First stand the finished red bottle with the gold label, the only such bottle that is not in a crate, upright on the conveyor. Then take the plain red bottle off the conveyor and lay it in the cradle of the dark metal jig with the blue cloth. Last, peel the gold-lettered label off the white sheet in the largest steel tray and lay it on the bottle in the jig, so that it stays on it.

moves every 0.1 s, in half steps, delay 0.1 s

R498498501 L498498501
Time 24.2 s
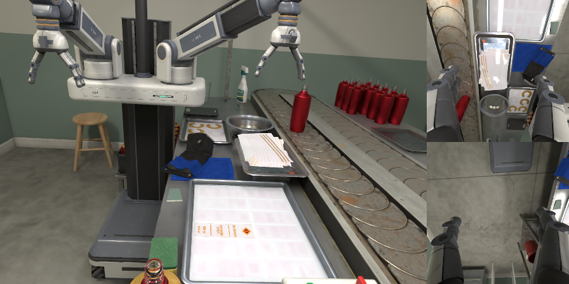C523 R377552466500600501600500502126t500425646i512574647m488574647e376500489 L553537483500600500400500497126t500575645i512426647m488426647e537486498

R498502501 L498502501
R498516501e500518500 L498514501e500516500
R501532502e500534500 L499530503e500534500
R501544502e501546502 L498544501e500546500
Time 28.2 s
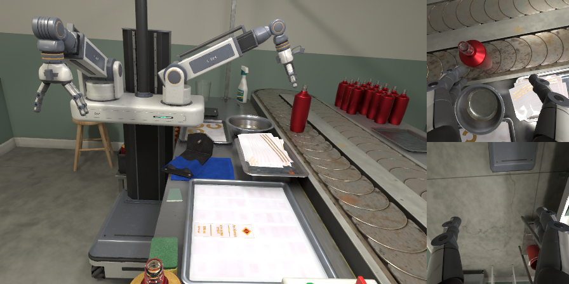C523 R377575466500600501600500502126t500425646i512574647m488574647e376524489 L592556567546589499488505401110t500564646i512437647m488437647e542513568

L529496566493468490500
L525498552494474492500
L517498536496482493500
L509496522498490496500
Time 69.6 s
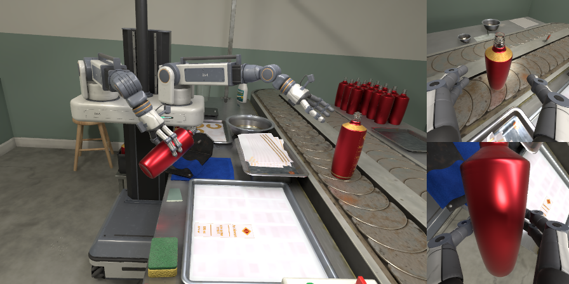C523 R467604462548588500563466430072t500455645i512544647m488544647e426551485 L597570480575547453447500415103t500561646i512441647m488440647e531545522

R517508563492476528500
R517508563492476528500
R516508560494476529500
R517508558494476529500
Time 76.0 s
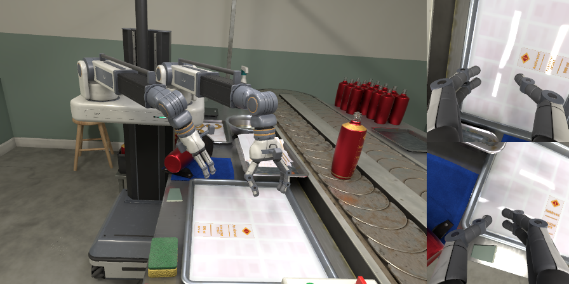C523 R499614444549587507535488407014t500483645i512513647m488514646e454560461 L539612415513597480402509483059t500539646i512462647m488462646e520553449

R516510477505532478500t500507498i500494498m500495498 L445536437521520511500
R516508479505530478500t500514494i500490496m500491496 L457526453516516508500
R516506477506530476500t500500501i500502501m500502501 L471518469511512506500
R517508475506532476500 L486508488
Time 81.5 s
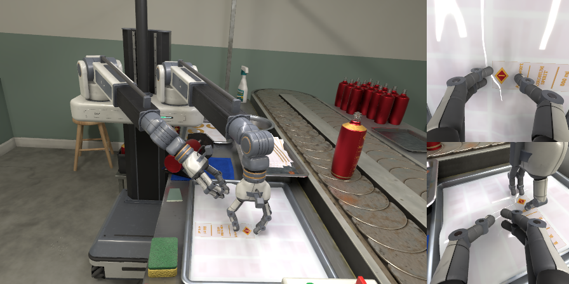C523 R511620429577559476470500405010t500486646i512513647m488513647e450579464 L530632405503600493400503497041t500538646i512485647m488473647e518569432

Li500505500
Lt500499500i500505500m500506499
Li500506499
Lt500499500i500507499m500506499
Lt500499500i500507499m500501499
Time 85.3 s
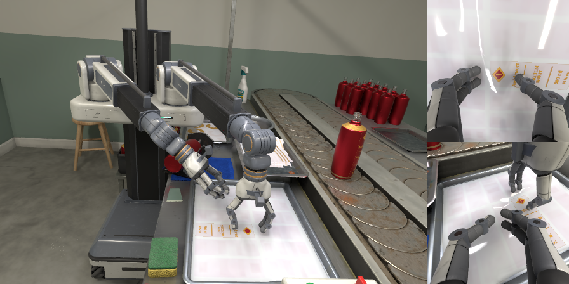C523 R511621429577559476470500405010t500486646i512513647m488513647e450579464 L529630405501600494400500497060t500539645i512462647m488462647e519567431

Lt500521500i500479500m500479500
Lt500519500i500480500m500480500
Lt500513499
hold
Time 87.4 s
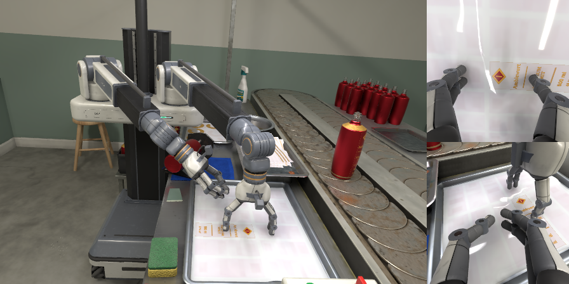C523 R511620429577559476470500405010t500486646i512513647m488513647e450579464 L529632405501600494400501497107t500563645i512441647m488437646e519569431

Lt500501500i500511499m500513500
Li500512500m500514500
Li500513501m500514501
Li500512501m500514501
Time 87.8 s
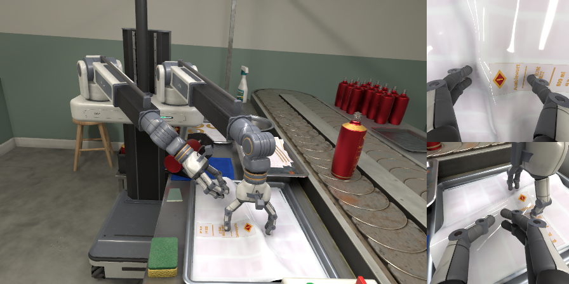C523 R511620429577559476470500405010t500486646i512513647m488513647e450579464 L529632405501600494400501497096t500563645i512451646m488448646e519569431

Lt500492501i500503500m500505501
Lt500476501i500513499m500514500
Lt500463498i500523497m500524498
Lt500460495i500528495m500529496
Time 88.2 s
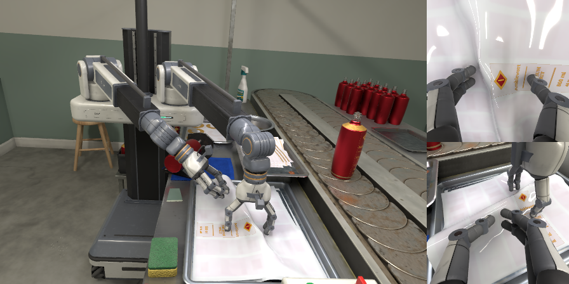C523 R511620429577559476470500405010t500486646i512513647m488513647e450579464 L529632405501600494400501497080t500554646i512457646m488456646e519569431

Lt500465493i500527495m500525495
Lt500501501i500496502m500493502
Lt500510502i500491502m500484503
Lt500513502i500490502m500482503
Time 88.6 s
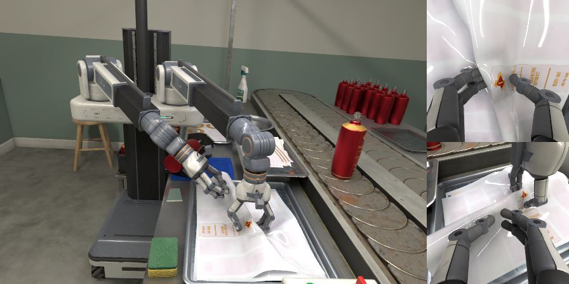C523 R511620429577559476470500405010t500486646i512513647m488513647e450579464 L529632405501600493400501497044t500531645i512467646m488473645e519569431

Lt500511501i500493501m500487501
L500498500500500500500t500511501i500495501m500489501
hold
Lt500508500
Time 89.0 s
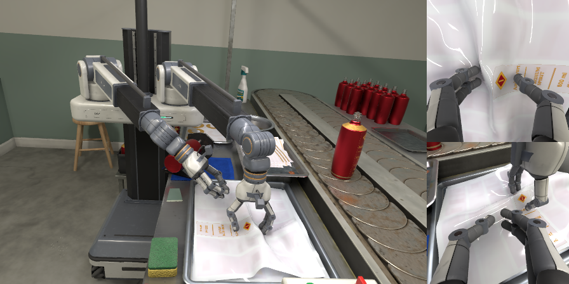C523 R511621429577559476470500405010t500486646i512513647m488513647e450579464 L529632405501600494400501497065t500541646i512459647m488459647e519569431

Lt500499500i500501500
Lt500496500m500498501
Lt500495500i500503500m500499501
Lt500496500m500500501
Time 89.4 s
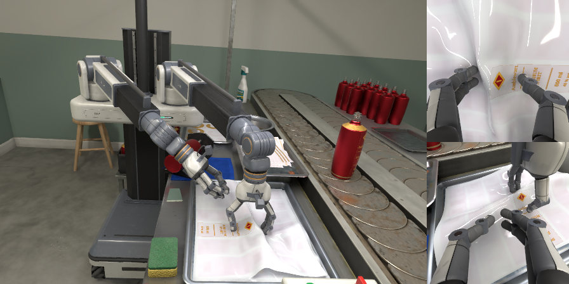C523 R511620429577559476470500405010t500486646i512513647m488513647e450579464 L529632405501600494400501497067t500542646i512458647m488458647e519569431

Li500504500m500501500
Li500504500m500502500
Li500505499
Li500505499m500502499
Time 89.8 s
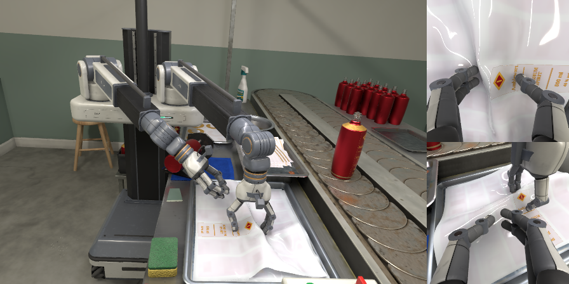C523 R511620429577559476470500405010t500486646i512513647m488513647e450579464 L529632405502600494400501497063t500540646i512460647m488459647e519569431

Li500505499m500502499
Lm500502500
Lt500498499i500504500
hold
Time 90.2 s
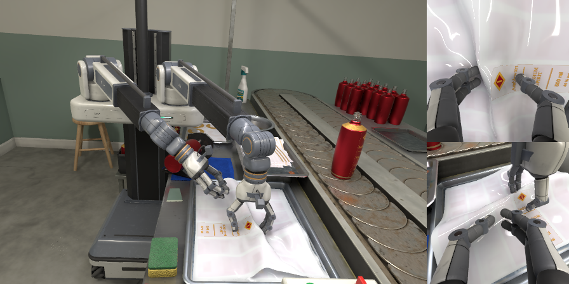C523 R511621429577559476470500405010t500486646i512513647m488513647e450579464 L529632404501600494400501497061t500540646i512462646m488462646e519569431

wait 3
Lt500501500
Li500502500
Lt500498500i500504500m500503500
Lt500495500i500505500m500505500
L495498502i500505500m500505500
Lt500495500i500505500m500505500
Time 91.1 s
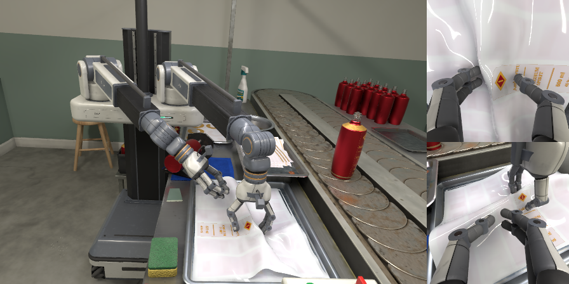C523 R511621429577559476470500405010t500486646i512513647m488513647e450579464 L529632405501600494400501497053t500536645i512465647m488466647e519569431

L497500501t500496500i500505500m500505500
Lt500496500i500505500m500505500
Lt500496500i500505500m500505500
Lt500496500i500505500m500505500
Lt500496500i500505500m500505500
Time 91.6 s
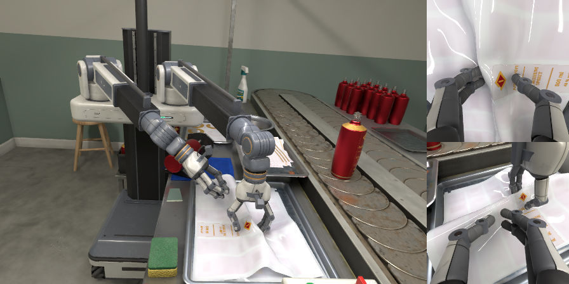C523 R511620429577559476470500405010t500486646i512513647m488513647e450579464 L529632404501600494400501497045t500532645i512468647m488471647e519569431

Lt500495500i500506500m500505500
Lm500505500
Lt500499500m500506500
Li500502500m500506500
Lm500506500
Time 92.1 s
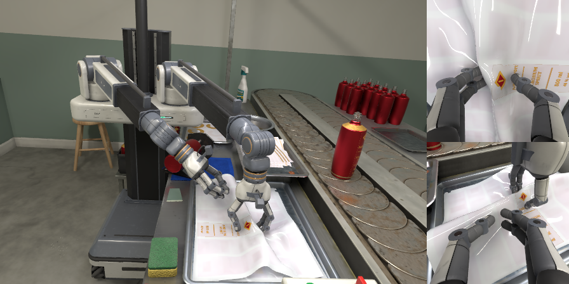C523 R511620429577559476470500405010t500486646i512513647m488513647e450579464 L529632404501600494400501497043t500532646i512469647m488475647e519569431

Li500501499
Lt500496499i500504499m500504499
Lt500483496i500514497m500513496
Lt500472490i500522493m500522492
Lt500467486i500527491m500525490
Lt500473488i500524492m500522491
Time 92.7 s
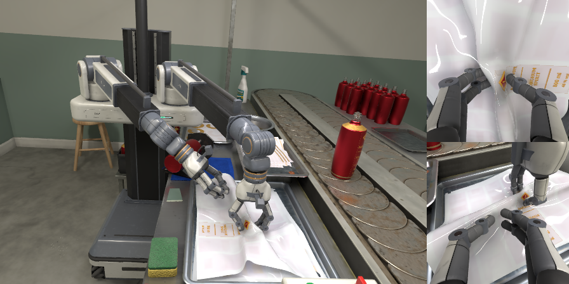C523 R511621429577559476470500405010t500486646i512513647m488513647e450579464 L529632404501600494400501497020t500519642i512478645m488486644e519569431

L496500503i500522493m500519493
Lt500478490
L497500501t500479490i500520493m500515494
Li500519493m500514494
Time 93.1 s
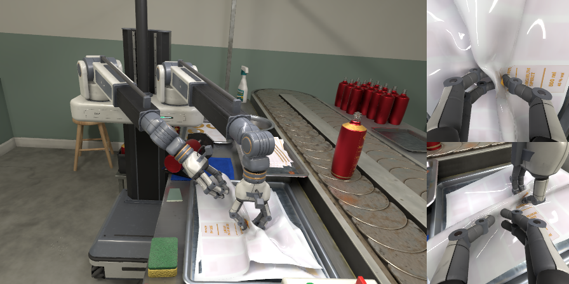C523 R511620429577559476470500405010t500486646i512513647m488513647e450579464 L529632405501600494400501497004t500512641i512486643m488496641e519569432

L497500501t500480491i500518494m500513495
hold
Lt500480490i500518493m500513494
L496502500t500479489i500520492m500515493
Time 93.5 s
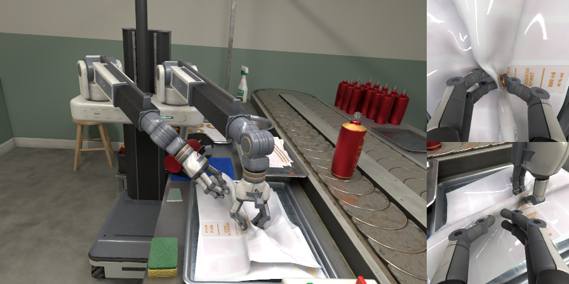C523 R511620429577559476470500405010t500486646i512513647m488513647e450579464 L529632405501600493400501497003t500511642i512486644m488496642e519569432

hold
L495502502
Lt500478488
hold
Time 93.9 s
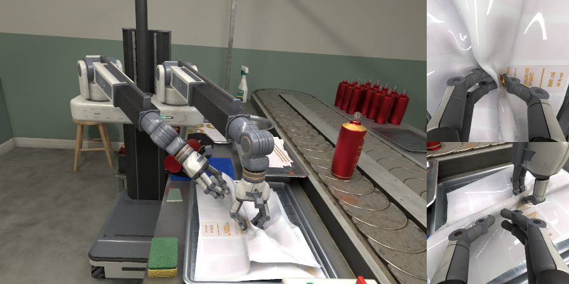C523 R511620429577559476470500405010t500486646i512513647m488513647e450579464 L528631405501600493400501496002t500511642i512487645m488497642e518569432

L496502500i500520491m500515493
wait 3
L496504500t500481490i500518493m500513494
L497506501t500496497i500504498m500497500
L500506500t500519503i500483502m500474504
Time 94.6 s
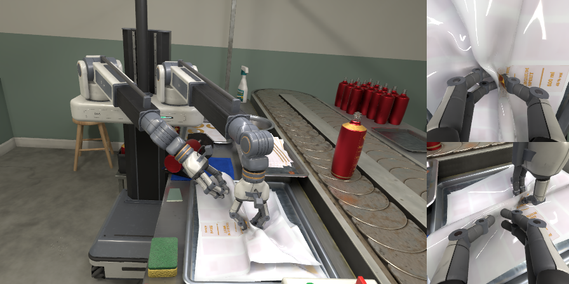C523 R511620429577559476470500405010t500486646i512513647m488513647e450579464 L528632405501600494400501496002t500511642i512487645m488497643e518569432

L502506501t500530503i500473502m500465504
L504502500t500532503i500472502m500463503
L504500500t500528501i500479500m500470500
L504502500t500521500i500487499m500477498
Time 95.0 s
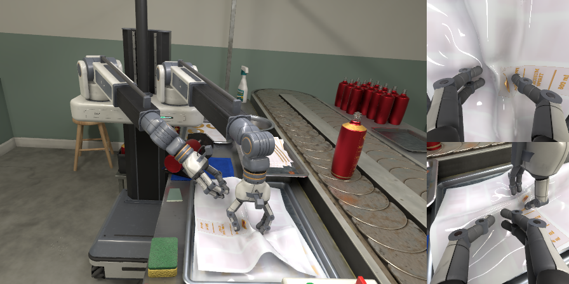C523 R511621429577559476470500405010t500486646i512513647m488513647e450579464 L529632404501600494400501497065t500542645i512459647m488462646e519569431

L505502503t500507500i500498500m500484499
L508500502t500496500i500503500m500489499
L508498502m500498500
L508498502t500481499i500513499m500514500
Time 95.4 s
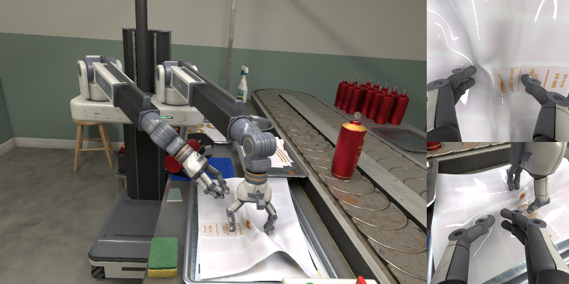C523 R511620429577559476470500405010t500486646i512513647m488513647e450579464 L530632404501600494400501497077t500547645i512455646m488452645e520569431

L508500502t500469495i500523497m500525498
L508500502t500465492i500527495m500528496
L510500503t500495500i500505500m500504501
L507498504t500521504i500483503m500486503
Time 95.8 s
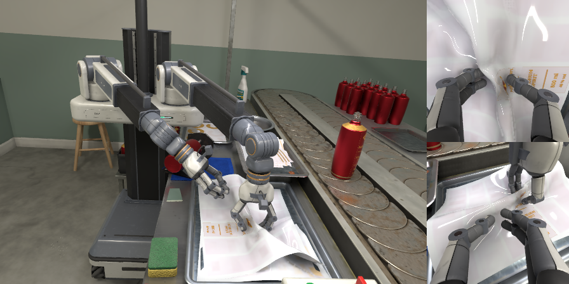C523 R511621429577559476470500405010t500486646i512513647m488513647e450579464 L532632405501600494400501497028t500521642i512477644m488476644e521569431

L507498504t500527504i500477503
L505500503t500524501i500486501m500486501
L504502502t500518500i500492500m500492500
L505500503t500510500m500493500
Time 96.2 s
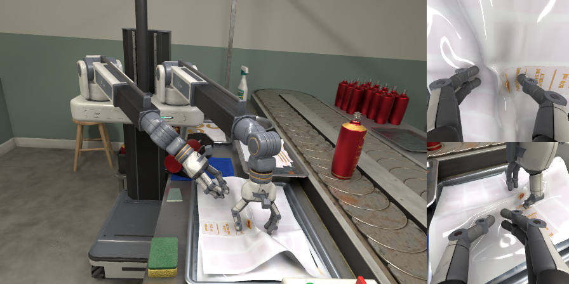C523 R511620429577559476470500405010t500486646i512513647m488513647e450579464 L533632405501600493400501497073t500550645i512458647m488460646e522569432

L505500503498500499500t500497501
Lt500491500m500495501
L501500503500500500500t500489500i500499500
Lt500490500
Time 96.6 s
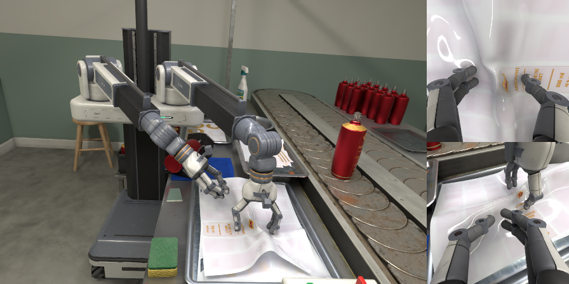C523 R511620429577559476470500405010t500486646i512513647m488513647e450579464 L534632405502600493400501497075t500548646i512456647m488457647e523569432

Lt500491500i500502500
Lt500491500i500503500m500500501
Lt500488499i500509500m500509500
Lt500477496i500518498m500520498
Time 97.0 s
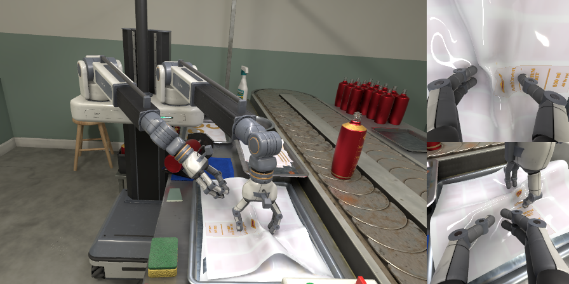C523 R511620429577559476470500405010t500486646i512513647m488513647e450579464 L534632405502600493400501497069t500543646i512458647m488456647e523569432

Lt500471493i500523496m500525496
Lt500503500i500495500m500497500
Lt500515502i500487501m500487501
Lt500521503i500483502m500483502
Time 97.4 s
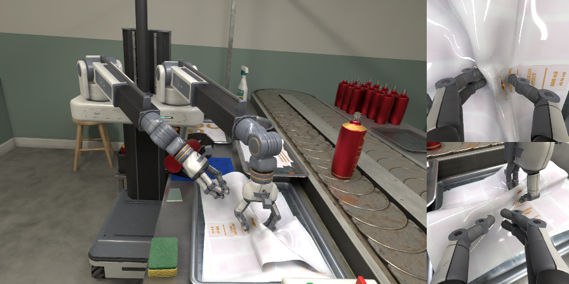C523 R511620429577559476470500405010t500486646i512513647m488513647e450579464 L534632405502600493400501497052t500534645i512464646m488465646e523569432

Lt500516501i500494501m500488501
Lt500512500i500499500m500491500
Lt500510500i500501500
Lm500493500
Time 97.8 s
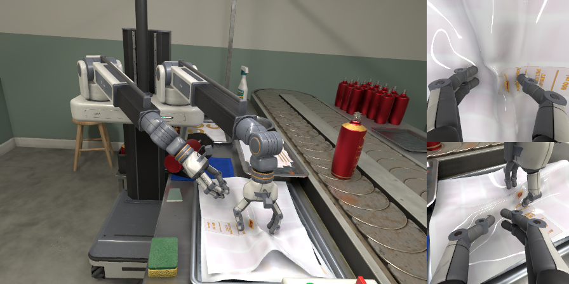C523 R511621429577559476470500405010t500486646i512513647m488513647e450579464 L534632405502600493400501496070t500545645i512458647m488458646e523569432

Lt500506500
Lt500505500m500496500
Lt500504500
Lm500497501
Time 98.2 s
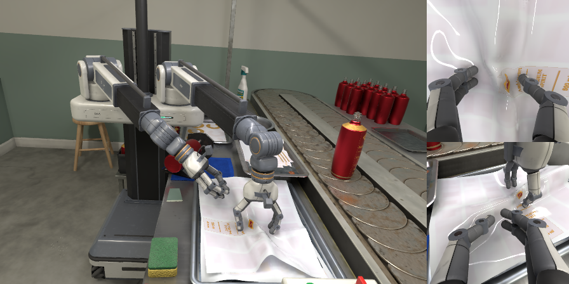C523 R511620429577559476470500405010t500486646i512513647m488513647e450579464 L534632405502600493400501496070t500545646i512458647m488457646e523569432

Lt500503500
Lm500498501
Lt500502500i500501500
Lm500499500
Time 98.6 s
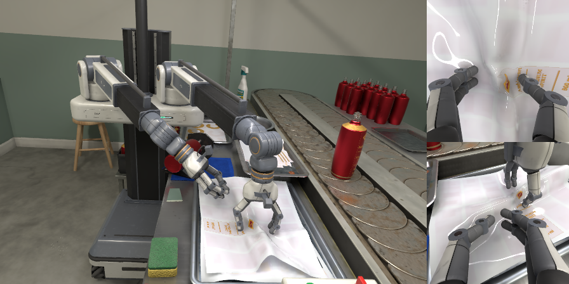C523 R511620429577559476470500405010t500486646i512513647m488513647e450579464 L534632405502600493400502496070t500545645i512458647m488457647e523569432

Lt500501500
Lm500499500
Lt500501500m500501500
Lt500501500
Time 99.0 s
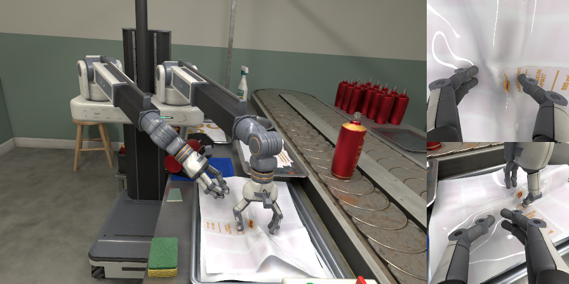C523 R511620429577559476470500405010t500486646i512513647m488513647e450579464 L534632405502600493400502496069t500544645i512458647m488457647e523569432

Lt500500501
Lm500501500
Lm500502500
Lt500499500
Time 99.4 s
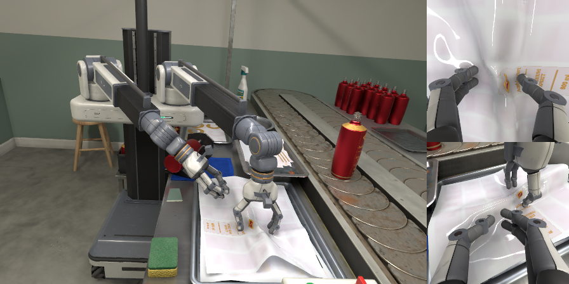C523 R511620429577559476470500405010t500486646i512513647m488513647e450579464 L534632405501600493400501497068t500543646i512459647m488458647e523569432

hold
Lm500502500
hold
hold
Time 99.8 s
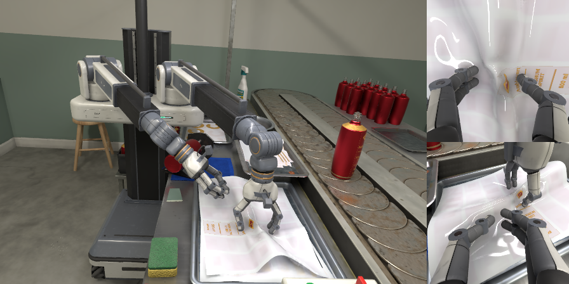C523 R511620429577559476470500405010t500486646i512513647m488513647e450579464 L534632405501600493400501497067t500542646i512459647m488458646e523569432

hold
Lm500502500
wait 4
Lt500503500i500496500m500498501
L498502499t500513500i500488500m500488501
Lt500518499i500487500m500484500
Lt500518498i500488499m500482499
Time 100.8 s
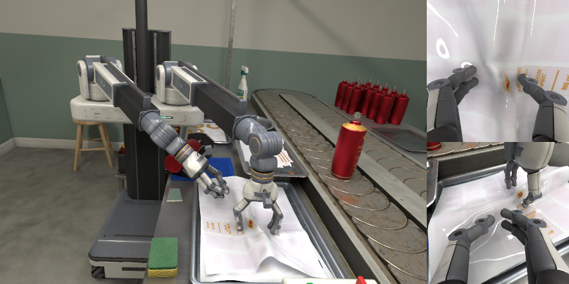C523 R511620429577559476470500405010t500486646i512513647m488513647e450579464 L534632405502600493400502496075t500546646i512453647m488456647e523569432

L499502502t500517498i500491499m500483499
Lt500505499m500487498
Lt500496501i500499500m500489499
L502500501500500500500t500494501i500502500
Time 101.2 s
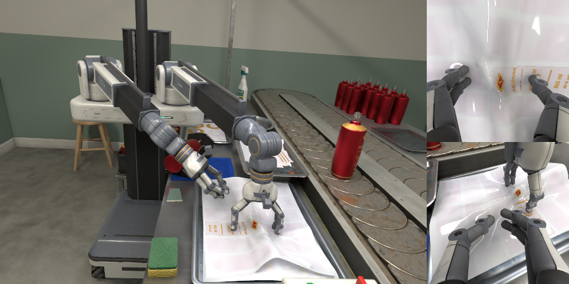C523 R511621429577559476470500405010t500486646i512513647m488513647e450579464 L534632405502600493400502497102t500562644i512443646m488441646e523569432

Lt500494501m500495499
Lt500492501i500503500m500503500
Lt500485501i500507501m500512501
Lt500478501i500513501m500518502
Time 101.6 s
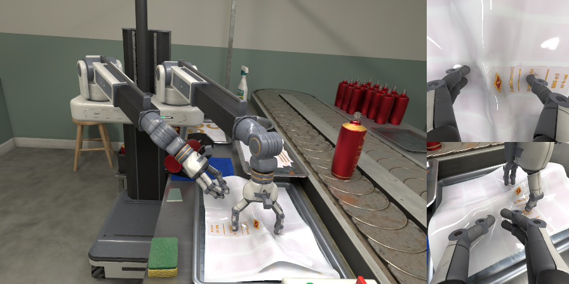C523 R511620429577559476470500405010t500486646i512513647m488513647e450579464 L534632405501600493400501497096t500557645i512446646m488441646e523569432

Lt500476500i500515501m500518502
Lt500504500i500495500m500499500
Lt500510499i500489499m500493499
Lt500512499i500487499m500491499
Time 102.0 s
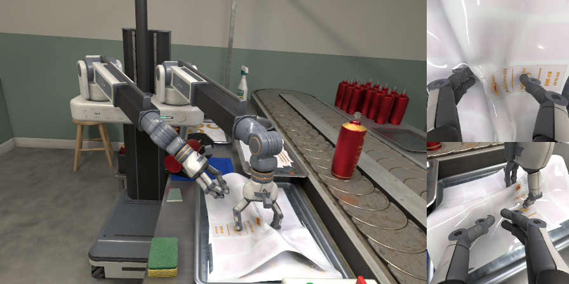C523 R511620429577559476470500405010t500486646i512513647m488513647e450579464 L534632405502600493400502497087t500553646i512449647m488447647e523569432

Lt500508499
Li500495499m500496499
L497500501m500499500
Lm500502500
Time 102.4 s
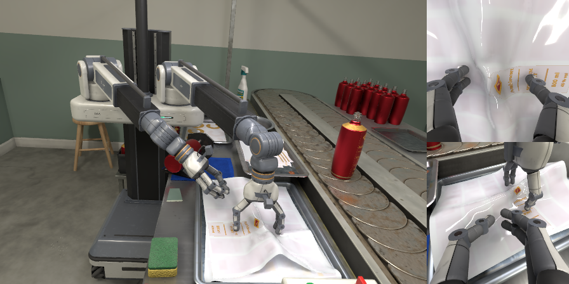C523 R511621429577559476470500405010t500486646i512513647m488513647e450579464 L535632405502600493400502496098t500558645i512442646m488442646e524569432

Li500499500
Li500500501
Lt500501500i500501500
hold
Lt500500501i500501500
Lt500499501i500501500
R501498498 Li500502500
R514506487 Lt500499500
R525516474 Lt500498500
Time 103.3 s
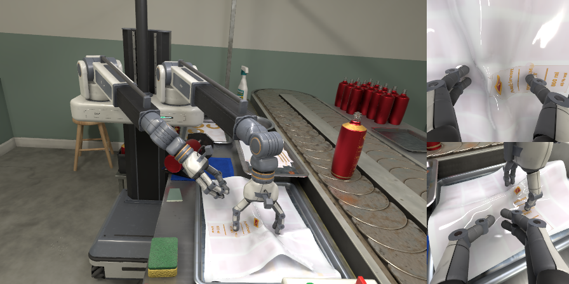C523 R512621428577559476470500405010t500486646i512513647m488513647e451580463 L535632405501600493400501497096t500558646i512444646m488444646e524569432

R530526468
R529530470
R520530479
R510526489 Lt500498501
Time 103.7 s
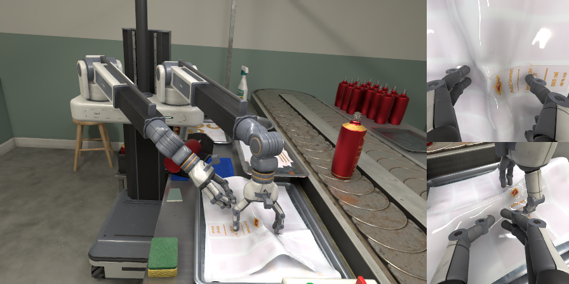C523 R518627422577559476470500405010t500486646i512513647m488513647e457585456 L534632405502600493400501497096t500557645i512445646m488444646e524569432

R502520496 Lt500497501
R500516500 Lm500501501
R499508502 Lm500501500
Lt500502500i500496500m500496500
